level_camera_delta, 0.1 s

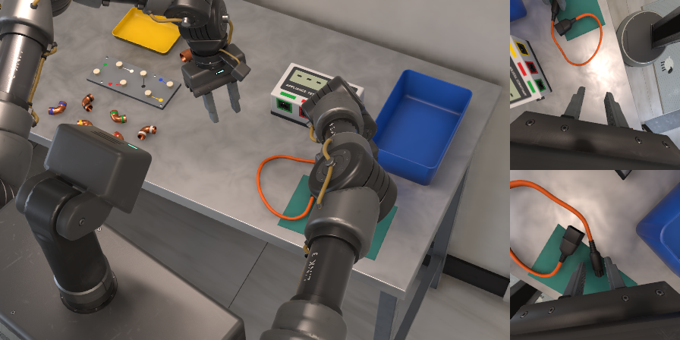R 102 1371 941, -2 100 4, 89 0 45, 34. L -122 1240 1035, 11 98 -18, -87 0 -49, 36. Camera 1400, -4 81 58, 100 5 0

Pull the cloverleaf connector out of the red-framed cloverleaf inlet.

R509458483500509500500 L518501493500501500500
